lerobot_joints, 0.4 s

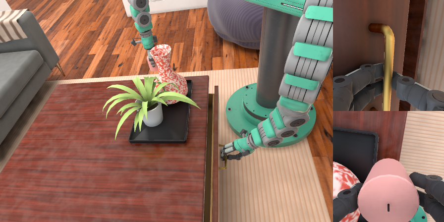R joints 13 20 1 27 -5 4 112, 543 -337 301, 0 0 -100, -54 -84 -1, 52, tips 0 -36 145, 12 33 146, -12 33 146. L joints 30 36 -5 21 -53 -16 -17, 576 211 54, 52 -49 -70, -51 48 -71, 0, tips 0 6 144, 12 -5 146, -12 -5 146. Camera 1001 681 1035, -29 -64 -71, -80 57 -19
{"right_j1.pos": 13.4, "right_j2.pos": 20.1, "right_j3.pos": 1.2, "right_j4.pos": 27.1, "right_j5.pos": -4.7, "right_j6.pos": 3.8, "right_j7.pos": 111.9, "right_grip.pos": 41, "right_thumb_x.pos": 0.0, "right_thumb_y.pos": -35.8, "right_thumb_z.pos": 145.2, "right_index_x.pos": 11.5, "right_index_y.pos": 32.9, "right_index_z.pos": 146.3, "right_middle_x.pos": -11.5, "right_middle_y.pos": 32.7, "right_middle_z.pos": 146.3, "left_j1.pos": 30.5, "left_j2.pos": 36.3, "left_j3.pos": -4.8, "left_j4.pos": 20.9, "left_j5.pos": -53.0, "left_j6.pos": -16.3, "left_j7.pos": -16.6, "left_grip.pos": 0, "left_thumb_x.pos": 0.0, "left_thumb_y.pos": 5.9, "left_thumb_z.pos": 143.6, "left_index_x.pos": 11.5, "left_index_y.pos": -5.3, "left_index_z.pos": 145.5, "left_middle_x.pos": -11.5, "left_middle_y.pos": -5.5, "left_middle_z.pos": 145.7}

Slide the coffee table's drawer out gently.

{"right_j1.pos": 9.9, "right_j2.pos": 18.6, "right_j3.pos": 0.0, "right_j4.pos": 31.6, "right_j5.pos": -5.1, "right_j6.pos": -0.7, "right_j7.pos": 109.2, "right_grip.pos": 29, "right_thumb_x.pos": 0.0, "right_thumb_y.pos": -12.0, "right_thumb_z.pos": 138.5, "right_index_x.pos": 11.5, "right_index_y.pos": 13.9, "right_index_z.pos": 142.2, "right_middle_x.pos": -11.5, "right_middle_y.pos": 13.5, "right_middle_z.pos": 141.6, "left_j1.pos": 33.1, "left_j2.pos": 35.6, "left_j3.pos": -2.5, "left_j4.pos": 22.3, "left_j5.pos": -56.6, "left_j6.pos": -16.3, "left_j7.pos": -20.9, "left_grip.pos": 0, "left_thumb_x.pos": 0.0, "left_thumb_y.pos": -11.4, "left_thumb_z.pos": 133.1, "left_index_x.pos": 11.5, "left_index_y.pos": 9.7, "left_index_z.pos": 137.5, "left_middle_x.pos": -11.5, "left_middle_y.pos": 9.5, "left_middle_z.pos": 137.4}
